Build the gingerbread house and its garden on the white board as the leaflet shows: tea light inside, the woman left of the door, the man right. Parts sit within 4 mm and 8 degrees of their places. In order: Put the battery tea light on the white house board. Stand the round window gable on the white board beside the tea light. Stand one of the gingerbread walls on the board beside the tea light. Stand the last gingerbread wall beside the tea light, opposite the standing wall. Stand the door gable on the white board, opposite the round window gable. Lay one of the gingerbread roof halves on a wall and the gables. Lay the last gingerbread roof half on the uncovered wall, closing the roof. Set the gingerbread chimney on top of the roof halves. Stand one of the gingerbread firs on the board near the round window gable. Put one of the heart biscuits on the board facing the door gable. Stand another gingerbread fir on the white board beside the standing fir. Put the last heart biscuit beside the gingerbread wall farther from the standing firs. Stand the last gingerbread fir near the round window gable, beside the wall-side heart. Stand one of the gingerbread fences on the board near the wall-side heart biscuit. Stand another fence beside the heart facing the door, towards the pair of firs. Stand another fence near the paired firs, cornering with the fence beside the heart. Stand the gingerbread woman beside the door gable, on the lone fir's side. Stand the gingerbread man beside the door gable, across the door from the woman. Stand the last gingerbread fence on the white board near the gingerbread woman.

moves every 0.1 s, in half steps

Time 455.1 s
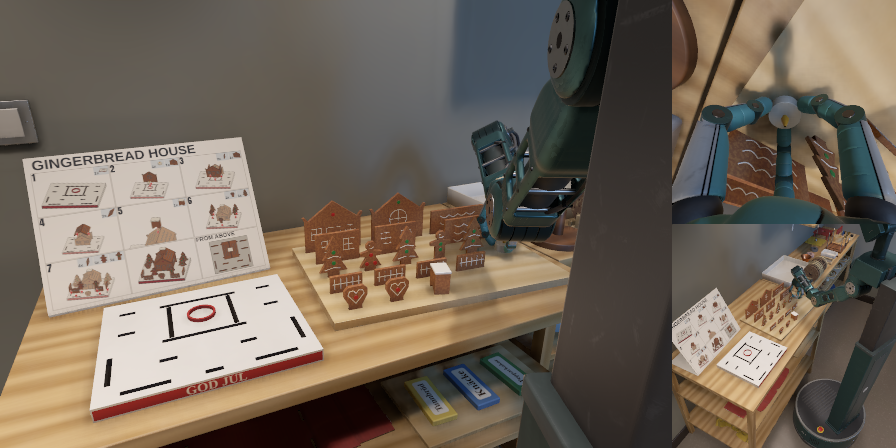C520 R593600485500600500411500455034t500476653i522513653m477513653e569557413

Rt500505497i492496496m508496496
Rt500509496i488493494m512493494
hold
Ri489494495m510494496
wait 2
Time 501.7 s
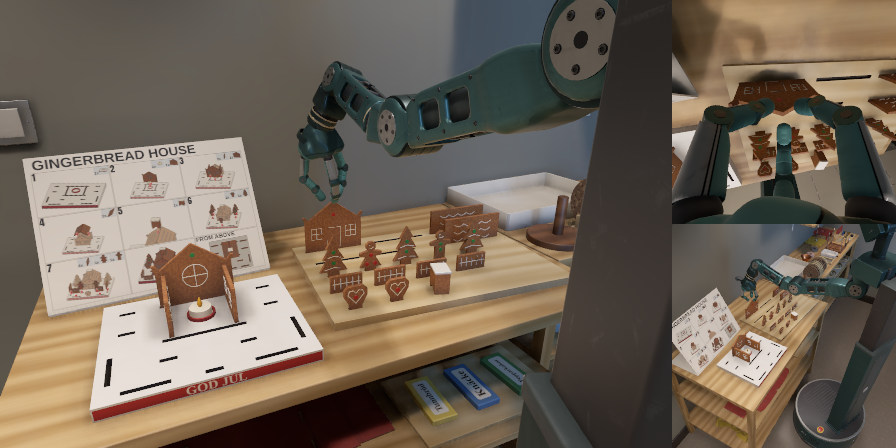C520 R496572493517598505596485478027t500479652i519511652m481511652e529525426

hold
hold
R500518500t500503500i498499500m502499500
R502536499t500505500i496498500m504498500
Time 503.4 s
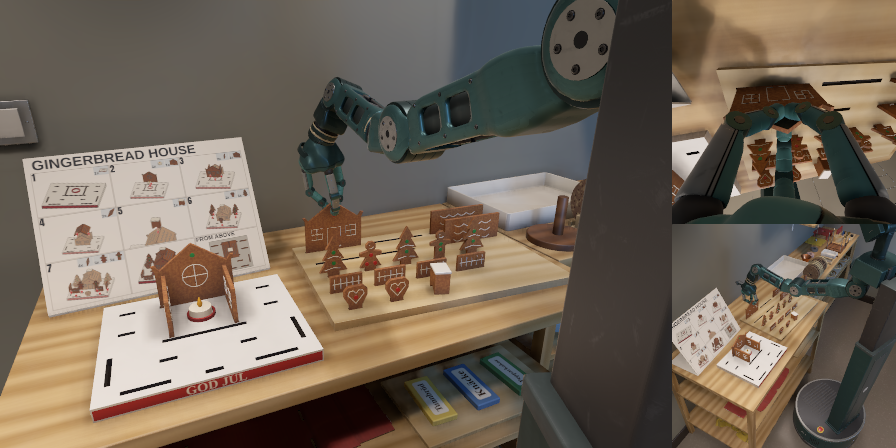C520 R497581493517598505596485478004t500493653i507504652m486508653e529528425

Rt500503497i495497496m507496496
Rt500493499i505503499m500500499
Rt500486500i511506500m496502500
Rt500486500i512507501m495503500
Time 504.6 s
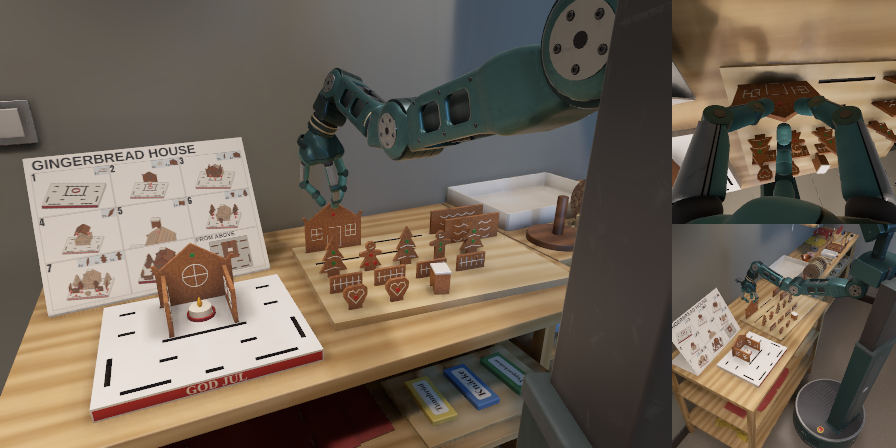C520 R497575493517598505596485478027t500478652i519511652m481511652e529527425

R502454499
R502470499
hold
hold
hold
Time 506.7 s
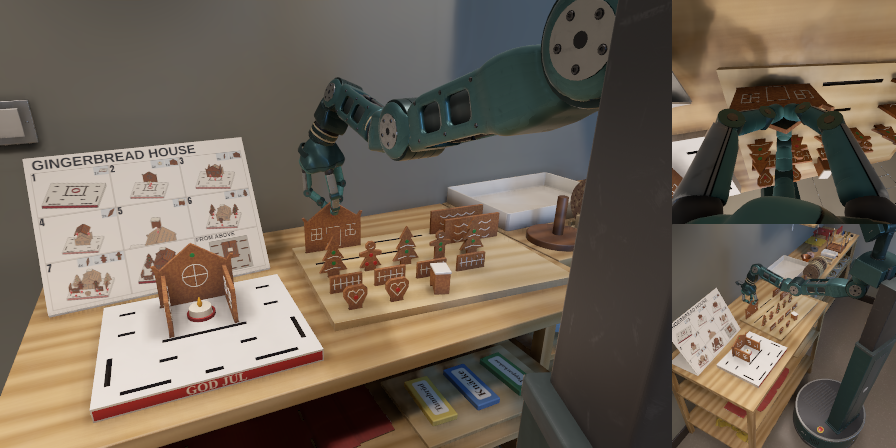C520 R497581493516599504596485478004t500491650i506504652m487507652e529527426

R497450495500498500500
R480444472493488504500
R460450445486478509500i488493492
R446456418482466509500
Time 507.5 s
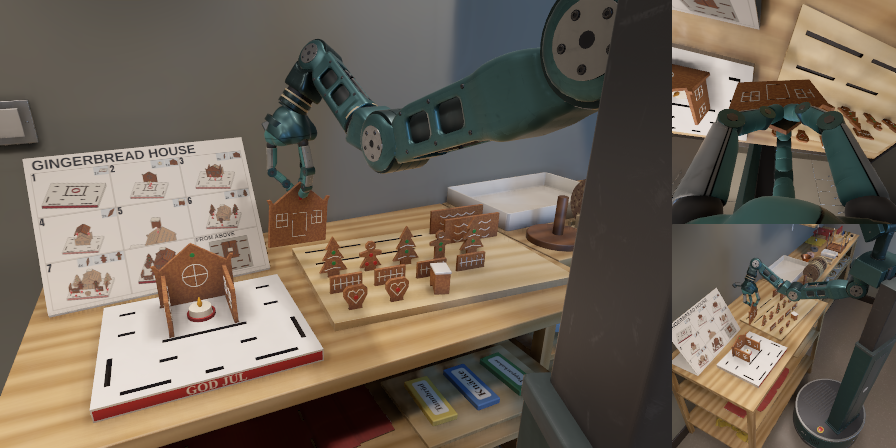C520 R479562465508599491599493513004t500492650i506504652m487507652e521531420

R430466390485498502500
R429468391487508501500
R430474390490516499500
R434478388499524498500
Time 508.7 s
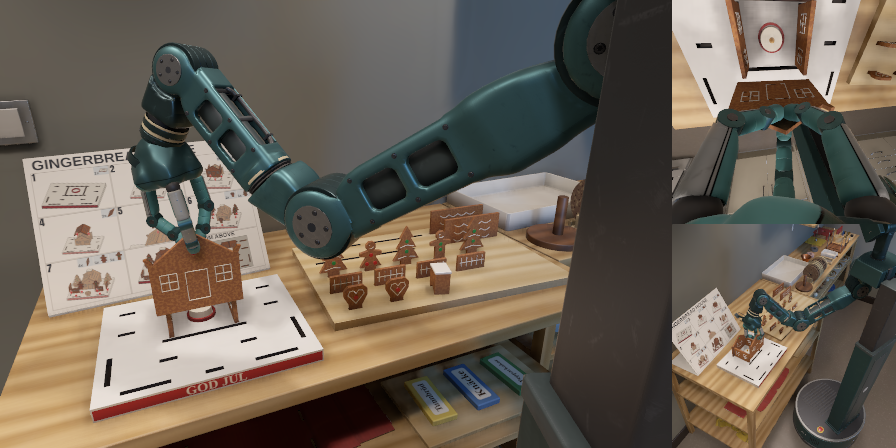C520 R445566408519598499597481486004t500492650i506504652m487507652e498547383

R500550504
R503528501
R500514500
hold
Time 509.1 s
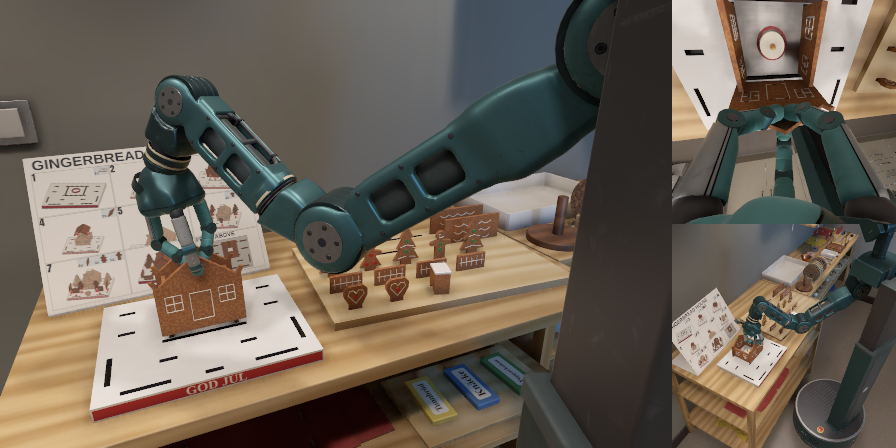C520 R445574409519598500597481486004t500492650i506504652m487507652e500550382

hold
hold
hold
R502500499
R501502502
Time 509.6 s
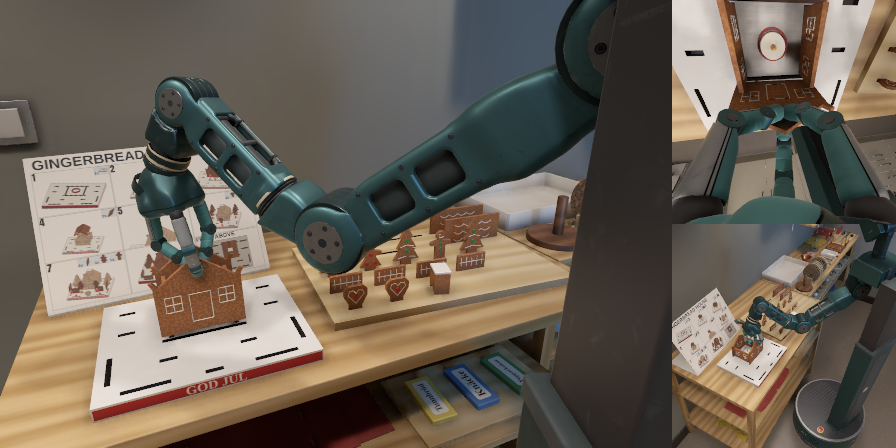C520 R445574409519598500597482486004t500492650i506504652m487507652e500550382

R500504504
R500506507498498501500
R500506507
R500508504
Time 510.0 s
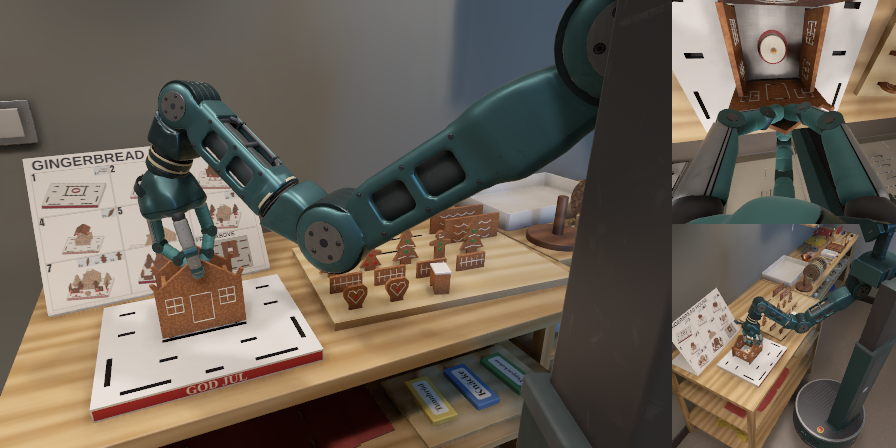C520 R445575410518598499597482487004t500492650i506504652m487507652e501551382

R500510500
R502510499
R500510500
R500510500
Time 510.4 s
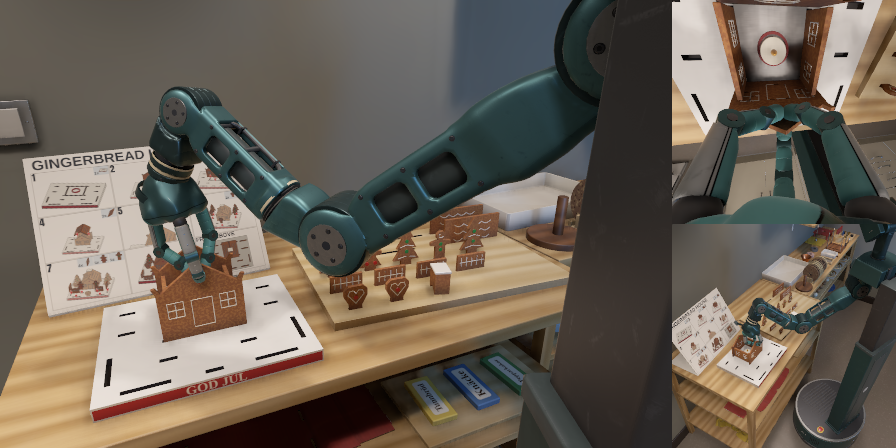C520 R444577410518598499597482487004t500492650i506504652m487507652e501551382

R502512499
R503516501
R501498502500500500500
R506496501
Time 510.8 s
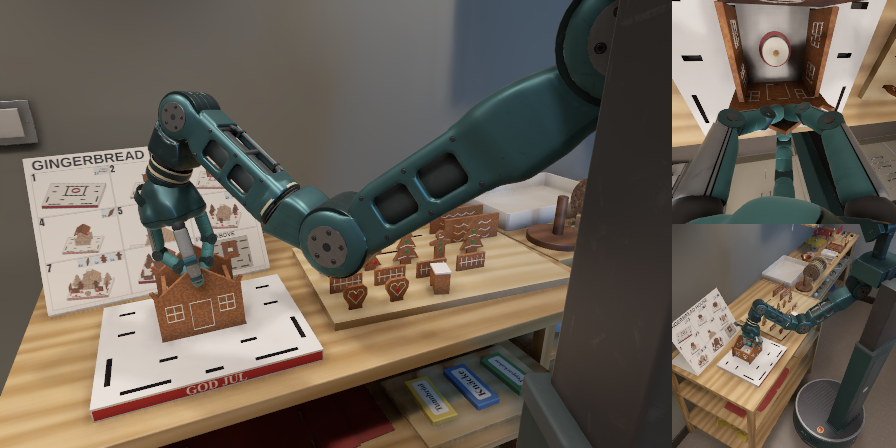C520 R444578410518598499597482487003t500492650i506503651m487507652e501552382

hold
hold
hold
hold
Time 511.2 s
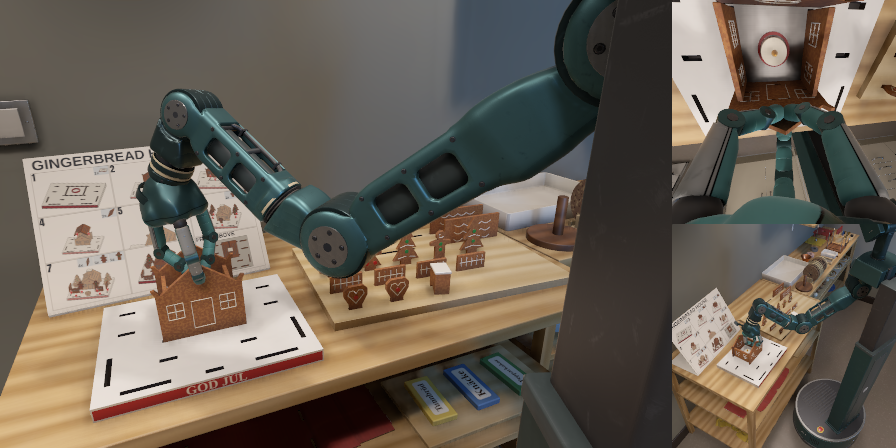C520 R444578410518598499598482487003t500492650i506503651m487507652e502552382

hold
R501504502
R501508502
R502512499
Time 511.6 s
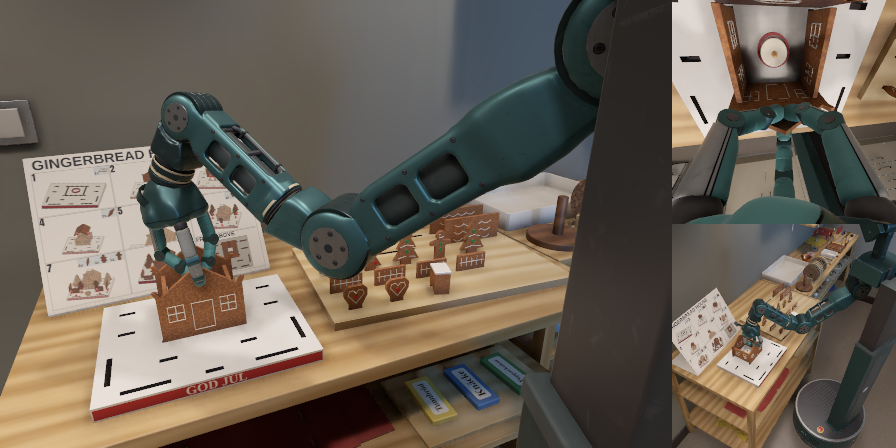C520 R445579410518598499598482487003t500492650i506503651m487507652e502552382

R502510499
R500506500
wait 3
Rt500502498i492495494m512493493
R500498500t500496500i501500498m504498497
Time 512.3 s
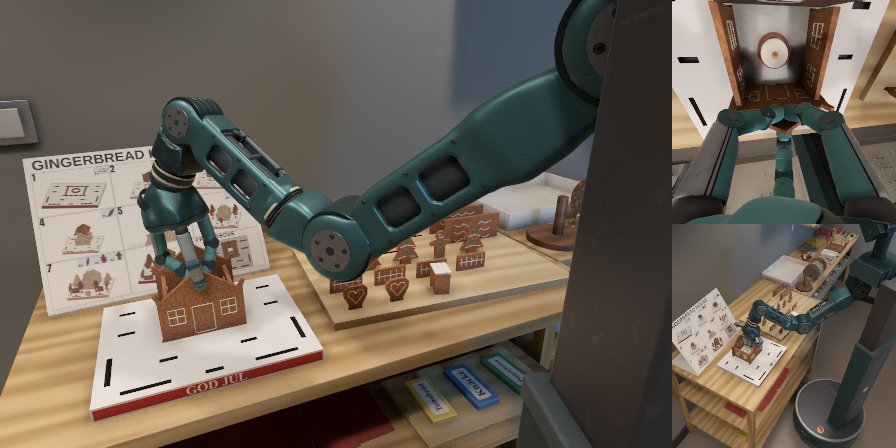C520 R445580410518598499598482487004t500492650i506504651m487507652e502553382

Rt500491502i508505501m498501500
Rt500491503i510506501m497502500
Rt500492503i509505502
R500496500t500496501i506503501m497502500
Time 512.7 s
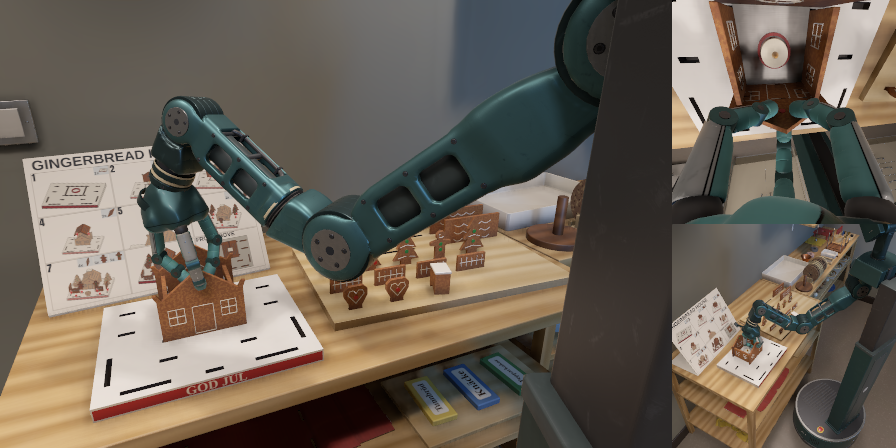C520 R445580410518598499598482487019t500482652i515509652m485509652e502553382

R500476500t500493500i507504500m494504500
R505456504
R522456524503502501500
R547470548t500498500
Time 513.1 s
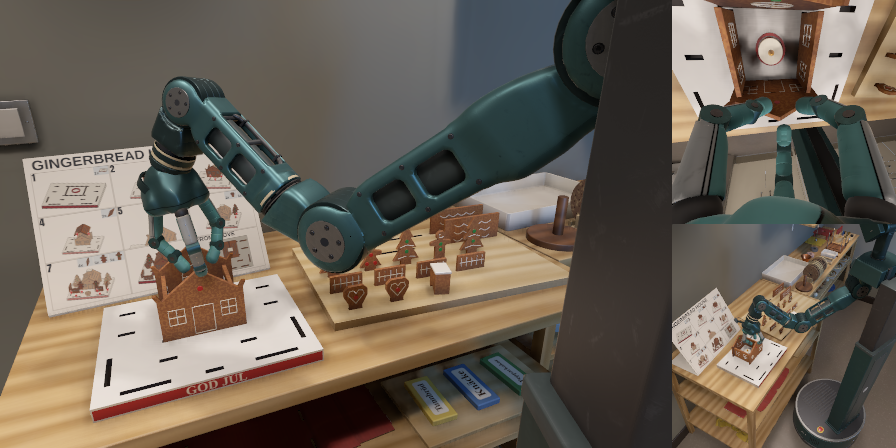C520 R446573412517598500598483486032t500475652i521512652m479512652e501551384

R570486569506502501500
R586496580508504502500
R598504580510504501500
R602504575510504501500
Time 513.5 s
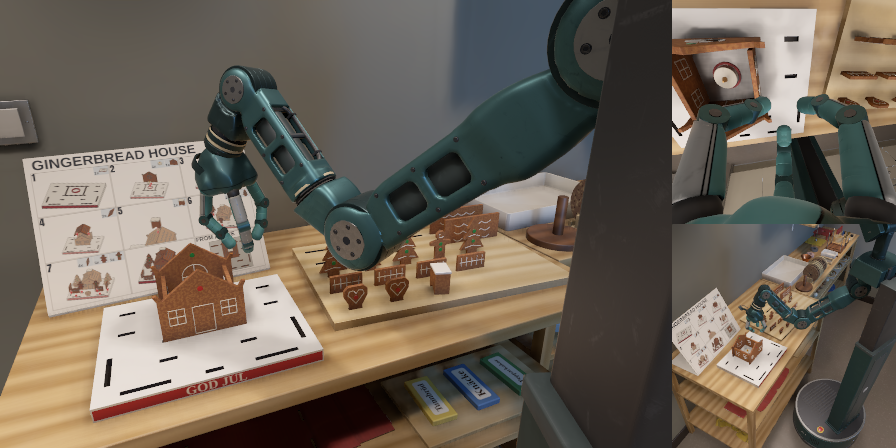C520 R463571428516599505597485483034t500475652i522513652m479512652e511555391

R604506571509502499500
R605506568510502496500
R607506567510504496500
R608506566508504495500
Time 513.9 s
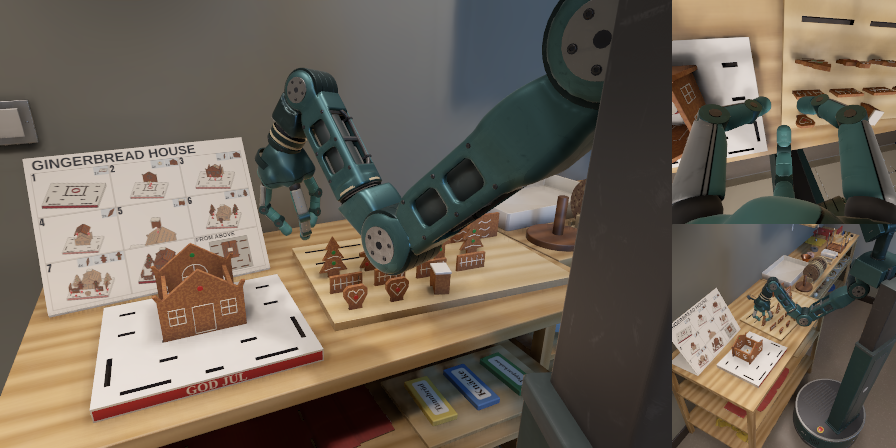C520 R486572444516598512597486480034t500475652i522513652m479512652e523560397

R607508564507504493500
R604508567506504494500
R602508570505502492500
R600510576502502492500
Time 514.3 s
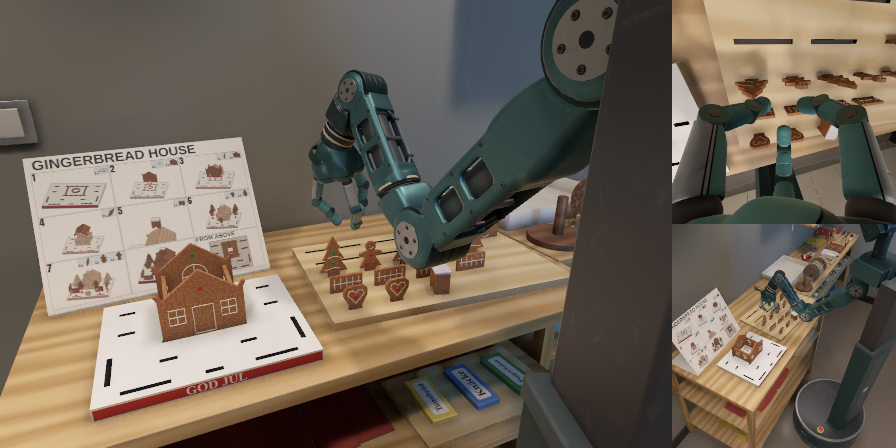C520 R508574459521597515596483477034t500475652i522513652m479512652e535561403

R599510577502502492500
R598510580500502493500
R597510578500502493500
R599508577500500493500
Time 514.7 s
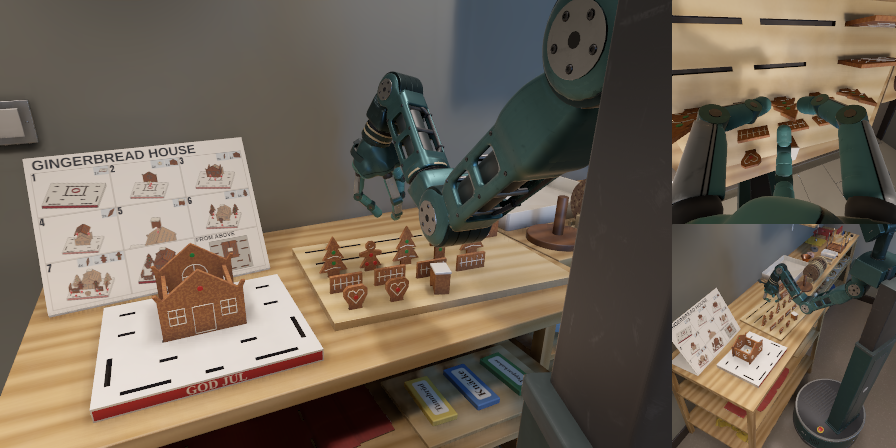C520 R530577476526595515594478475034t500475652i522513652m478512652e545556412

R601508573498500494500
R605508568497500495500
R609510563497500495500
R611510555498500494500
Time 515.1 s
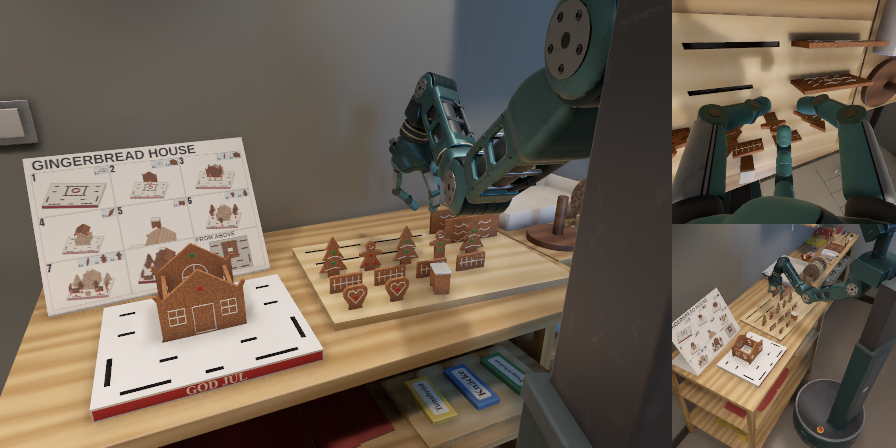C520 R552579492530595512593473476034t500475652i522513652m478512652e555547421

R614514546498500497500
R610516535498500497500
R585518522
R555518512
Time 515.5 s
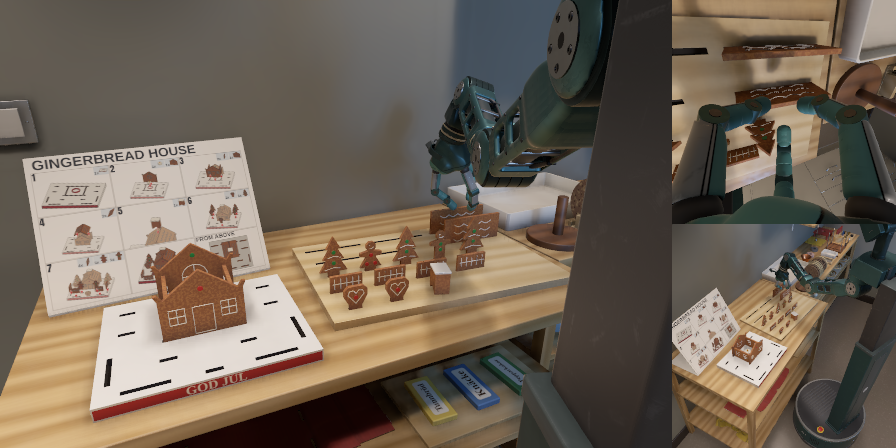C520 R574582500533594510593470476034t500475652i522513652m478512652e566539426

R525510506500500500500
R506504501
hold
hold
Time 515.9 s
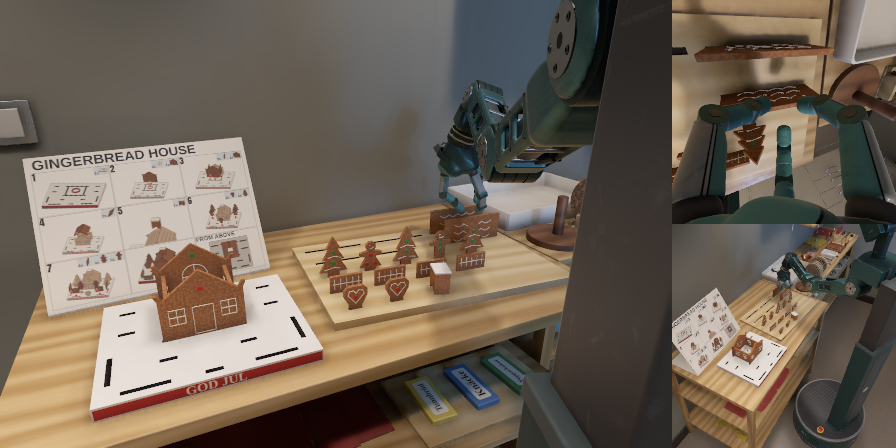C520 R578584501533594510593470477034t500475652i522513652m478512652e568538426

R500514500t500503500i498499500m502499500
R500530500t500505500i497498500m504498500
R500536500t500505500
R500532500t500505500i496498500m504498500
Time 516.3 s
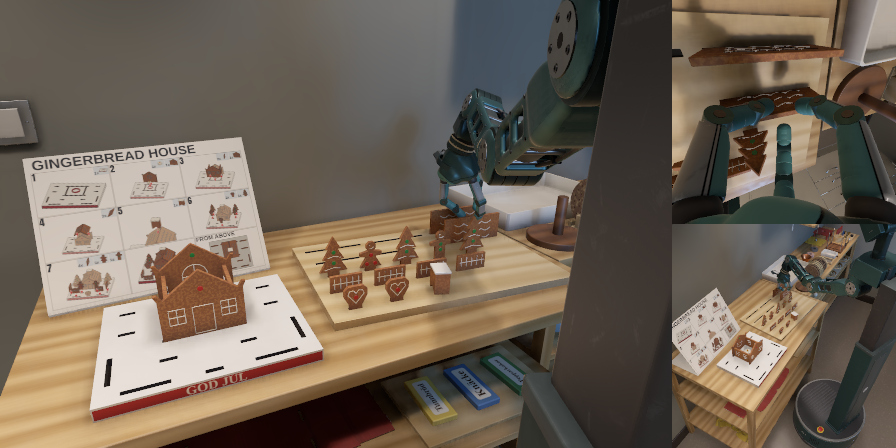C520 R578589501533594510593470476027t500479652i520511652m481511652e568539426

R500518500t500505500i496498500m504498500
Rt500505500m504498500
R500500500t500505500i496498500m504498500
Rt500505500i496498500m504498500
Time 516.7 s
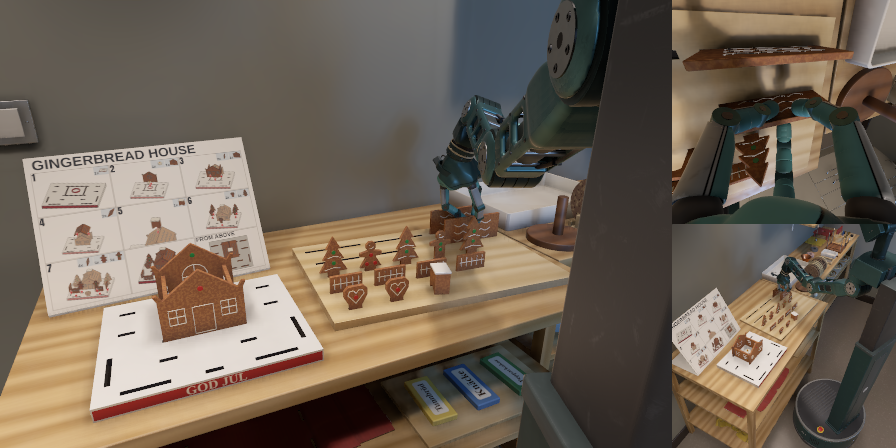C520 R578591501533594510593470477017t500485653i516509652m485508652e568540426

Rt500505500i496498500m504498500
Rt500505500i496498500m504498500
Rt500506499i496498500m500500499
Rt500501499i496498500m500500499
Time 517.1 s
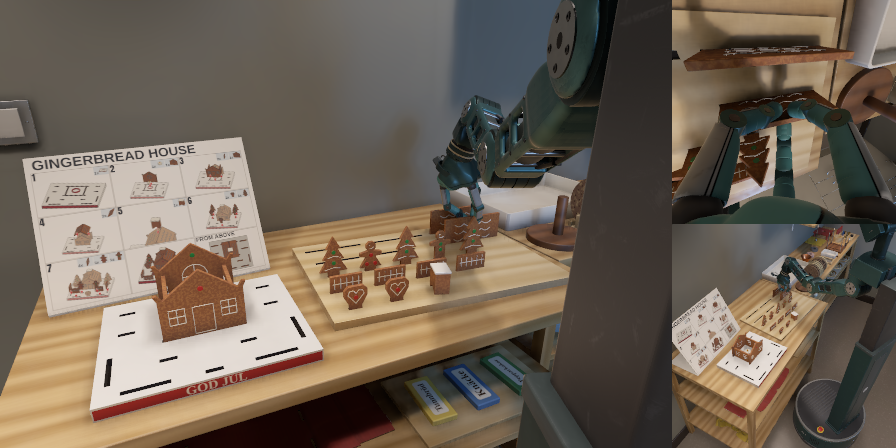C520 R577591501533594510593470476010t500489653i511507652m487508653e568540425

Ri496498500
Ri496498500
Ri498499500
Rt500505498i495497497m506497497
Rt500509496i491495493m511494494
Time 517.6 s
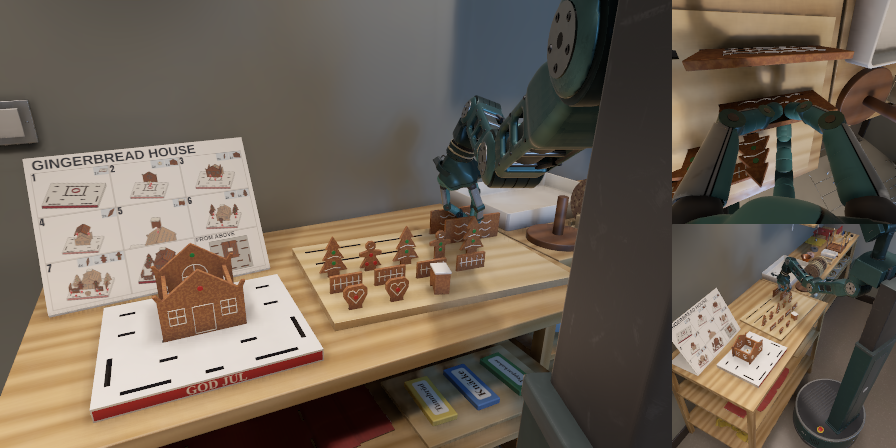C520 R578591501533594510593470476006t500491652i508504652m486508652e568540425

Rt500511495i487492491m515491492
Rt500509495
hold
hold
R500474500
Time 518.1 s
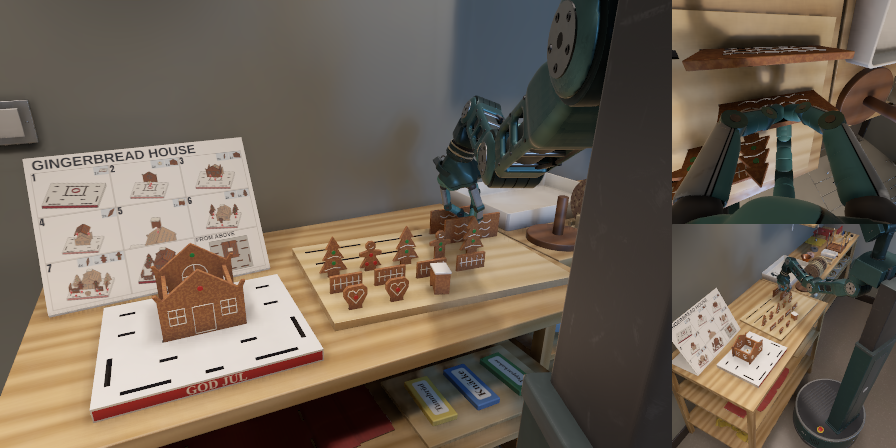C520 R578591501533594510593470476003t500492651i506504651m487508652e568540425

R497448499
R479424501504498502500
R457416499507492507500
R426428492509486511500
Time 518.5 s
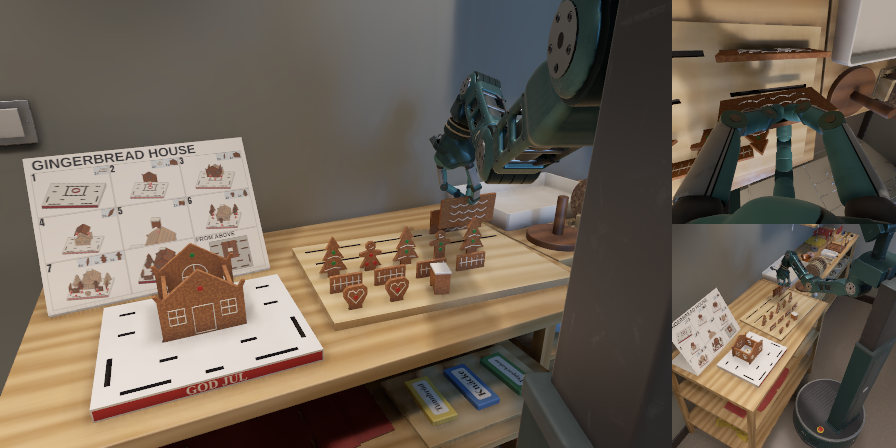C520 R573577501530594514594473478003t500492651i506504651m487508652e567538426

R399448483513480513500
R384466474515474516500
R382476464515472516500
R386484451515472516500
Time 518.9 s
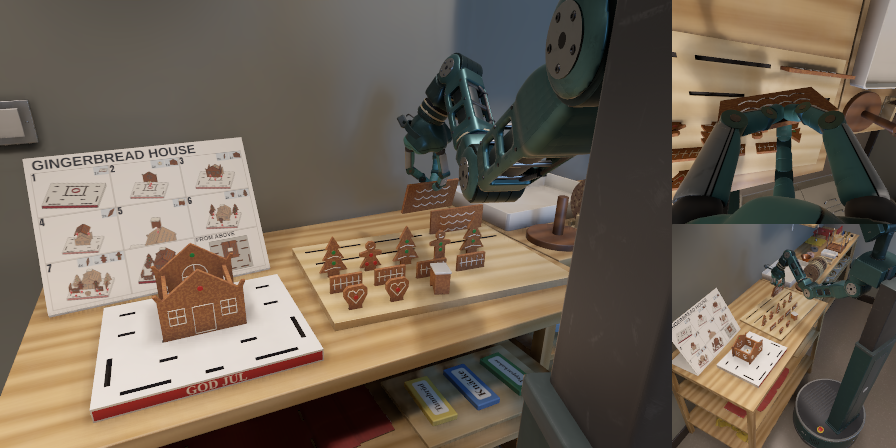C520 R550568495516595528599486493003t500492651i506504651m487508652e559546422

R389488445515470516500
R392490438512468516500
R394488434511468514500
R396488429511466514500
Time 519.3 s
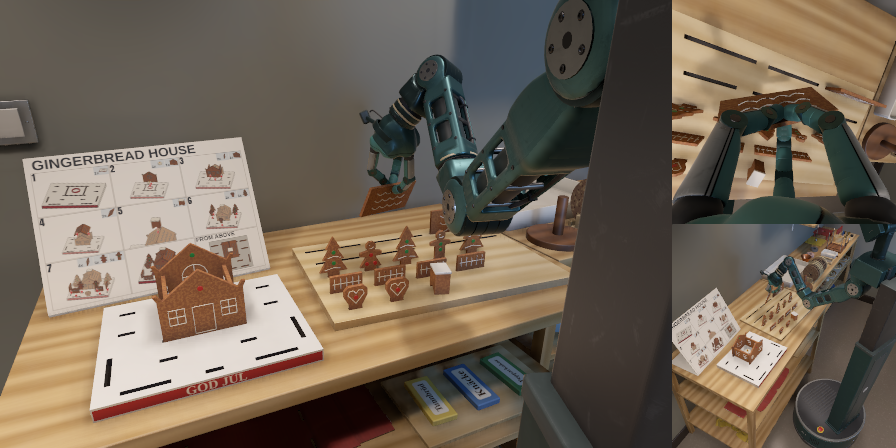C520 R526565482498592539599496515003t500492651i506504651m487508652e552556414

R398488425510464515500
R401488426510462515500
R402488427509462514500
R398488430506460513500
